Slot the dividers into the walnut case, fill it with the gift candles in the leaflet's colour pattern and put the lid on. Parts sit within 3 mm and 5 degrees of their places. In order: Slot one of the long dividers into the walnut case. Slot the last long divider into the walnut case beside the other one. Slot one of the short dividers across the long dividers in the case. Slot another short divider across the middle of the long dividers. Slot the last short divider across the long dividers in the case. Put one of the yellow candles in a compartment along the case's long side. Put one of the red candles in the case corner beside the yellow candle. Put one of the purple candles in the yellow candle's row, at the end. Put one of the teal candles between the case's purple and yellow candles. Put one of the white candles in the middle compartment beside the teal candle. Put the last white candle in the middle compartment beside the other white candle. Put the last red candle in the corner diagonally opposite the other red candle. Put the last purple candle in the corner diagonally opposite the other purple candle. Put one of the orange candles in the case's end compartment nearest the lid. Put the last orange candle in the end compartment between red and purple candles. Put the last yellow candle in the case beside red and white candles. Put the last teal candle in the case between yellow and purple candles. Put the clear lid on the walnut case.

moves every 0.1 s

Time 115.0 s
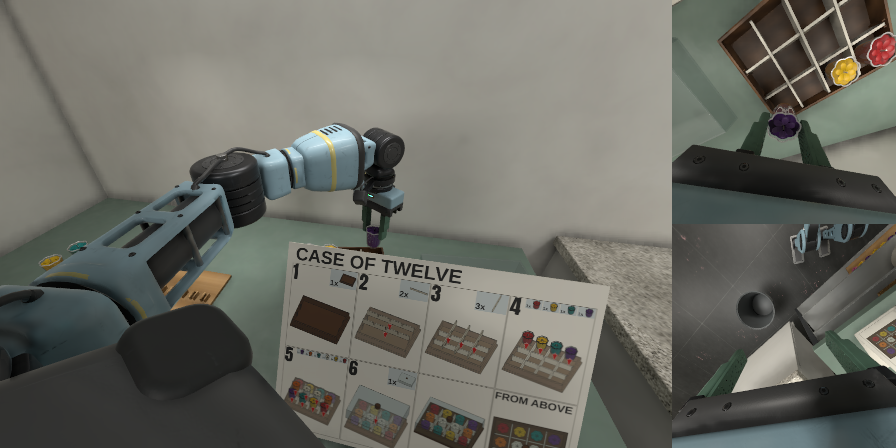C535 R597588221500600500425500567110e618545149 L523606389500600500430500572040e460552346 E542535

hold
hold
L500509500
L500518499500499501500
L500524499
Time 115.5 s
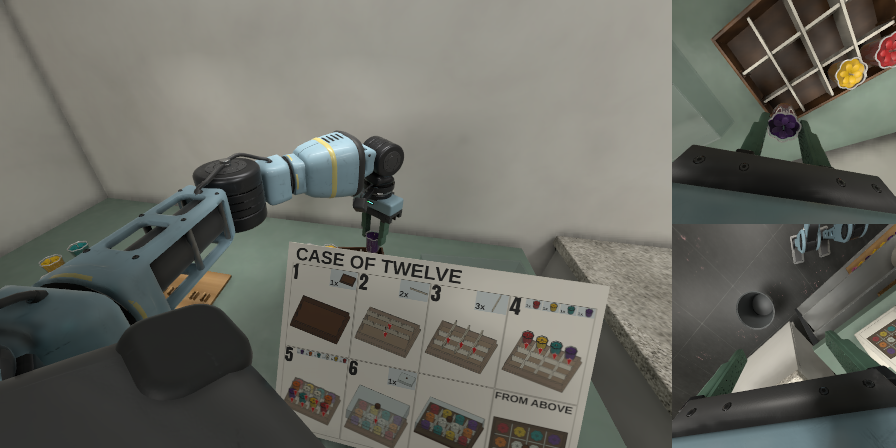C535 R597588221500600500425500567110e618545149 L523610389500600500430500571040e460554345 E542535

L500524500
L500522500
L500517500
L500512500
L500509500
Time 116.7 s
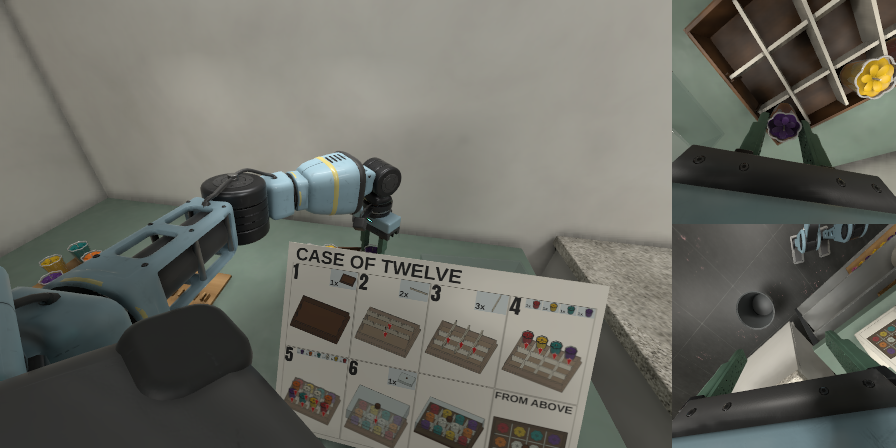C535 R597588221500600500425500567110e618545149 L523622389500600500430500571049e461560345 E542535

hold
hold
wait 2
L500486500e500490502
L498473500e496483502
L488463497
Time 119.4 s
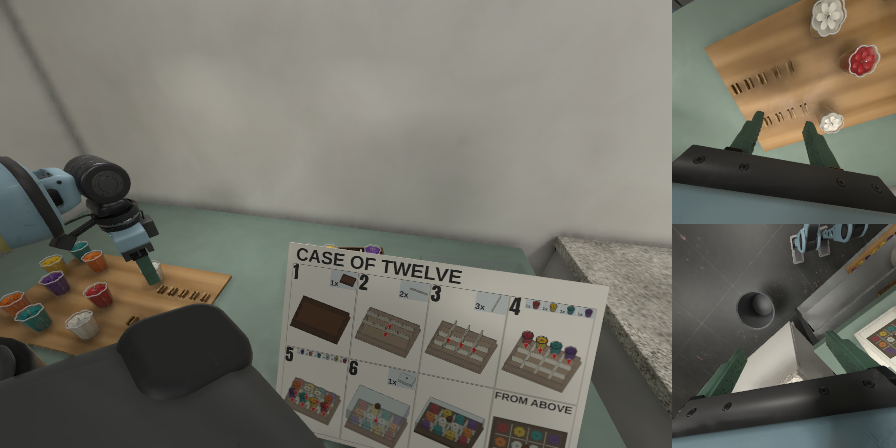C535 R597588221500600500425500567110e619545149 L401606355500600500430499571055e366548284 E542535

L438500483e493499465
L438500484e495499469
L438501484e497500474
L438500484e498500478
L439501484e499501484
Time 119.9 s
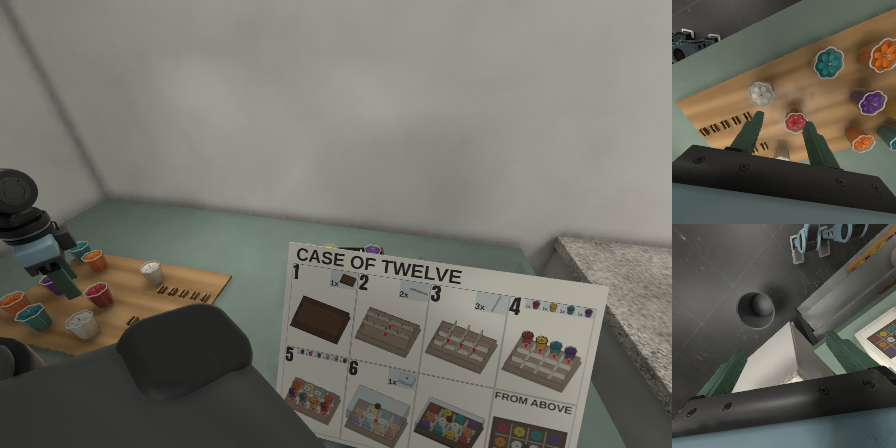C535 R597588221500600500425500567110e619546149 L364607345500600500430500571055e364548268 E542535

L444503485e500502489
L451506487
L471511493
L490516498
L499515500
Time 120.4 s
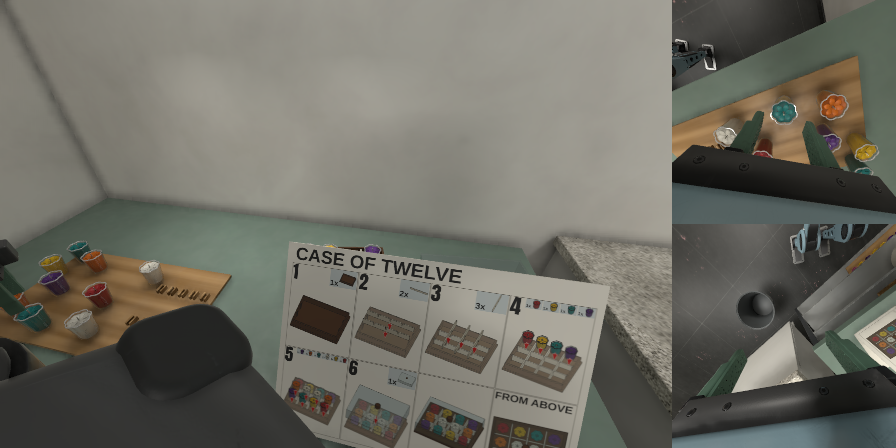C535 R597588221500600500425500567110e618545149 L343611339500600500430500571055e363550265 E542535

L500511500
L500506500
L501503501
L501501501
hold
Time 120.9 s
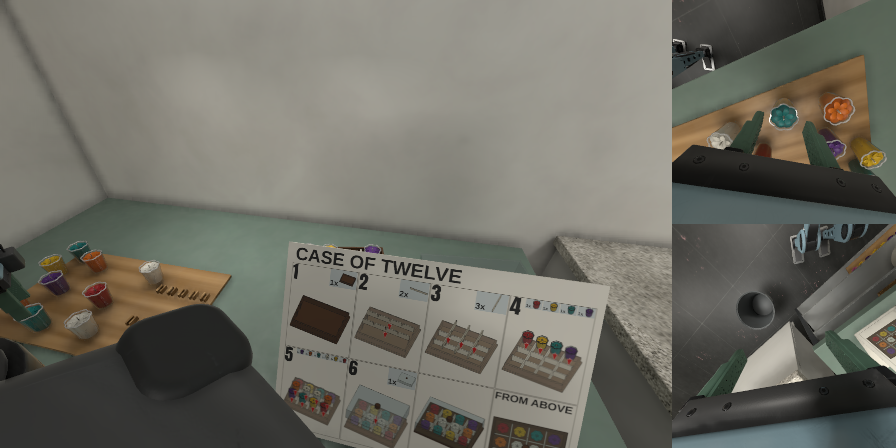C535 R597588221500600500425500567110e618545149 L343614339500600500430500571055e363551265 E542535

hold
L500507500
L501514500501500499500
L501515500
L500511500
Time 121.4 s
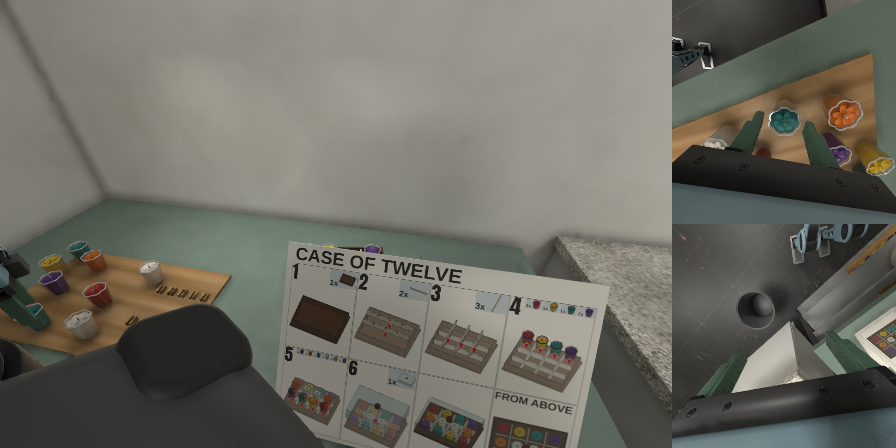C535 R597588221500600500425500567110e618545149 L344619339500600501430500571055e363552265 E542535

L500507500
L500503500
L500501500
hold
hold
L500500500500500500480
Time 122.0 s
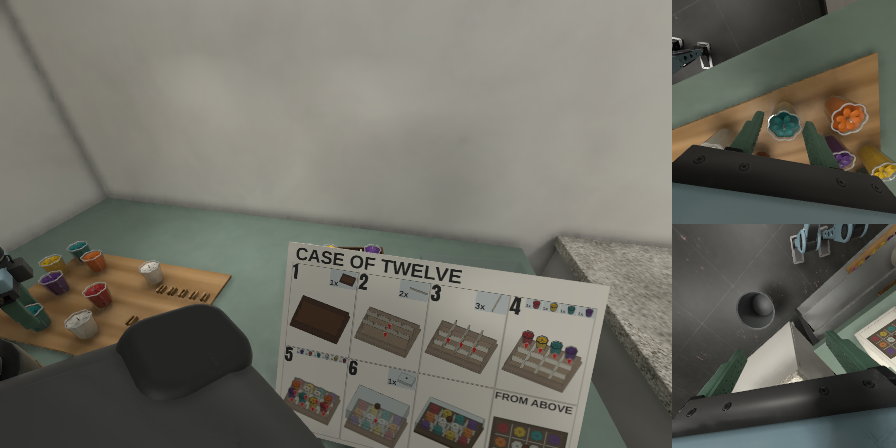C535 R597588221500600500425500567110e618545149 L344621339500600501430500571055e363553265 E542535

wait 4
L500500500500500500492
hold
hold
L500487500
L501472500
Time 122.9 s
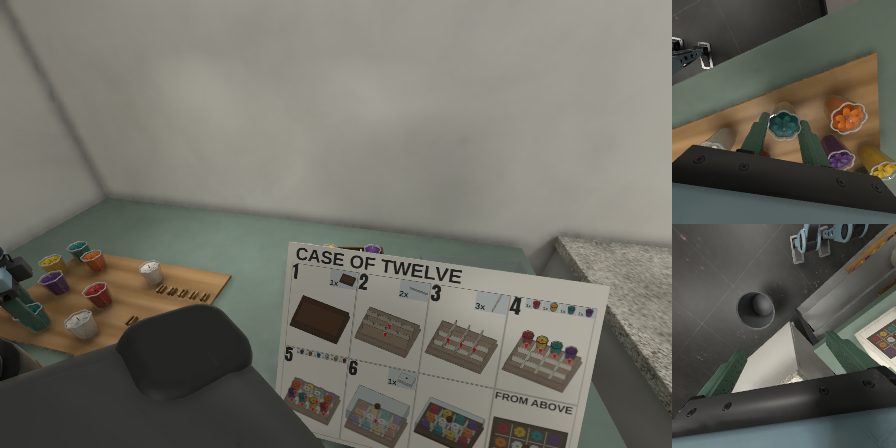C535 R597588221500600500425500567110e619545149 L344619339500600501430500571040e363552265 E542535

L507459501e499487499
L516454504e500486500
L535469511499500500500e501489504
L554489516e501495511
L563498519e501498516
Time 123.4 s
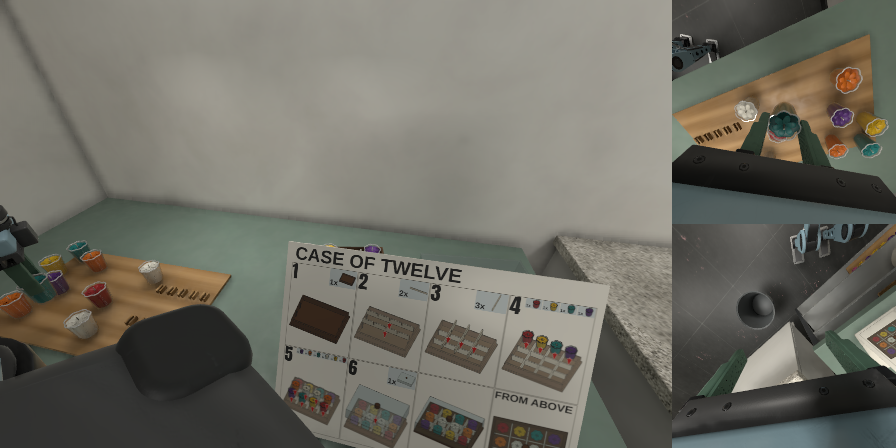C535 R597588221500600500425500567110e618545149 L355602342500600500430500571040e363546267 E542535

L564500518e501499521
L564500518e502500525
L563500518e504501530
L563500519e507501536
L563499519500500500500e510502541
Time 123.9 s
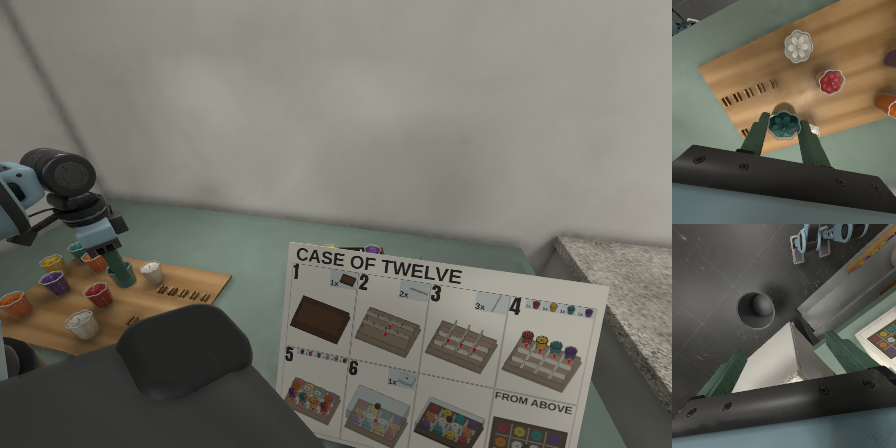C535 R597588221500600500425500567110e619546149 L389602353500600500430500571040e366546282 E542535

L563499518e513502543
L562499518e518503547
L563500518e521503547
L563500519500500500500e526504549
L562500518
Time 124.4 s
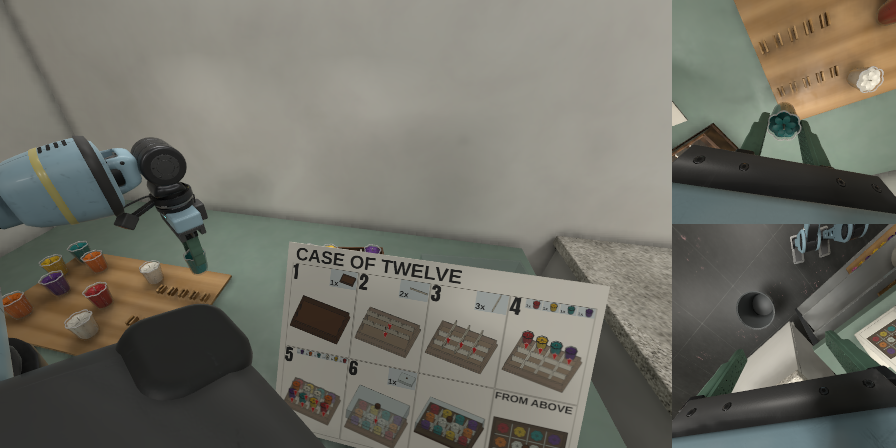C535 R597588221500600500425500567110e619545149 L424602363500600500430499571040e376548307 E542535

L562499519
L562500519
L563500519
L563499519
L562499518
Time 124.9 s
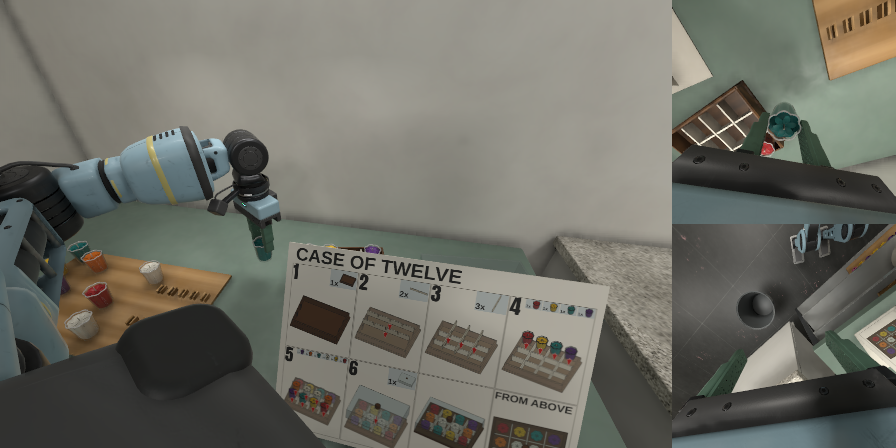C535 R597588221500600500425500567110e619545149 L458602374500600500430500571040e398551331 E542535

L562499518e553502531
L563499519
L563499520
L562500519
L555500517
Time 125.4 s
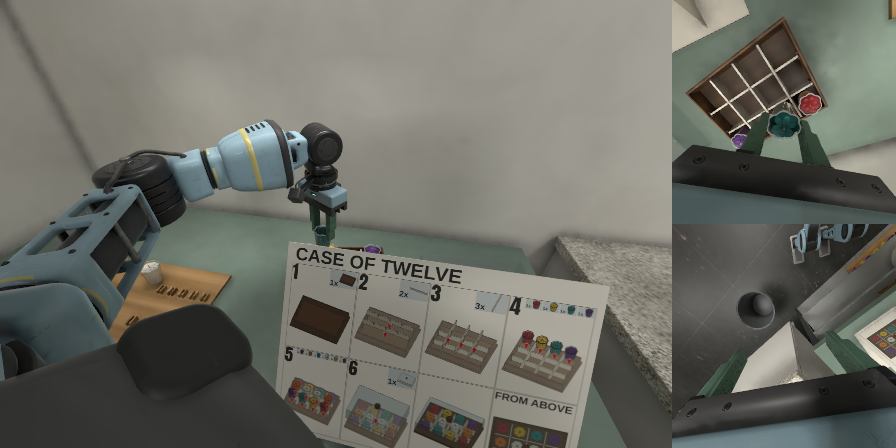C535 R597588221500600500425500567110e618545149 L495602385500600499430500571040e430552345 E542535

L544500514501501500500
L528503509
L515507505e517499501
L505509503
L501508501
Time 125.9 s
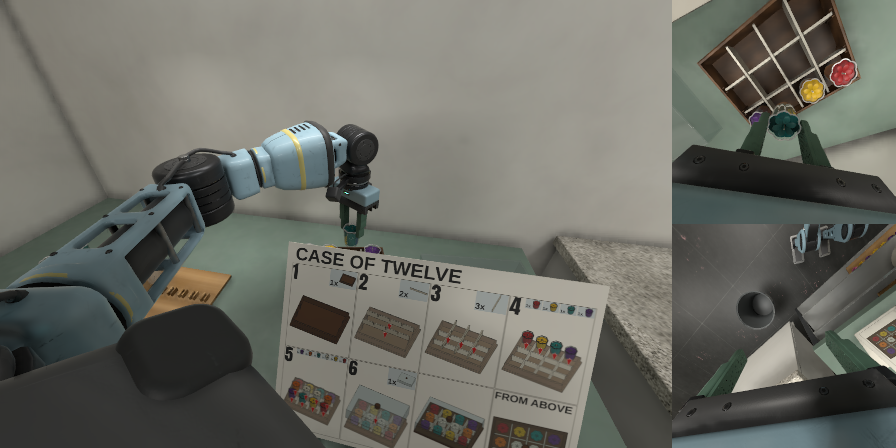C535 R597588221500600500425500567110e618545149 L510604389499600500430500572040e446553347 E542535

L499506500
L499503500
L500501500
hold
L500500500
hold
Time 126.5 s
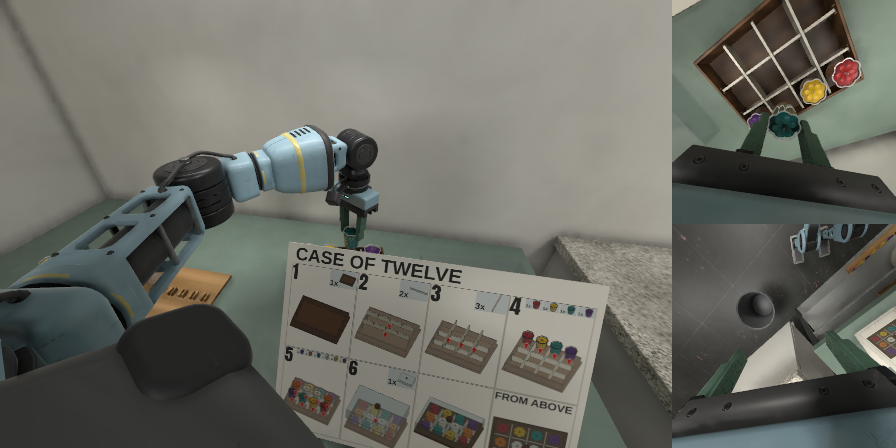C535 R597588221500600500425500567110e618545149 L510606389500600500430500572040e446554346 E542535

L500502500
L500512501500499500500
L500523501
L500528501
L500527501
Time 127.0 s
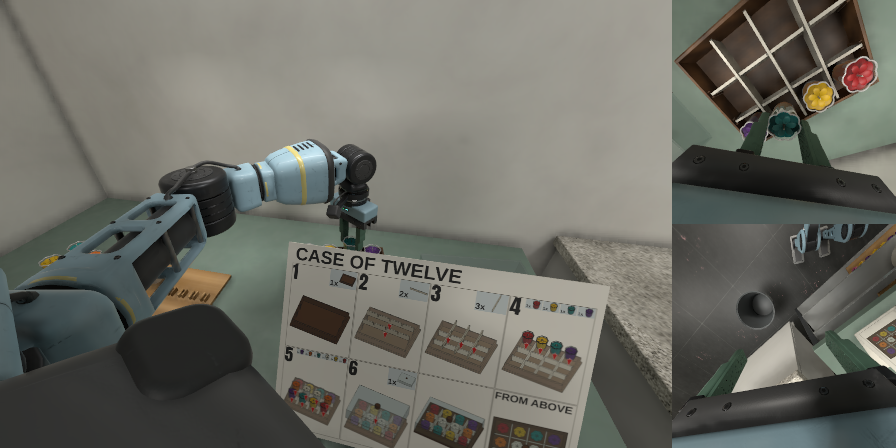C535 R597588221500600500425500567110e618545149 L509616390499600500430500571040e446557346 E542535

L500520500
L501513500
L501507500
L500504500
hold
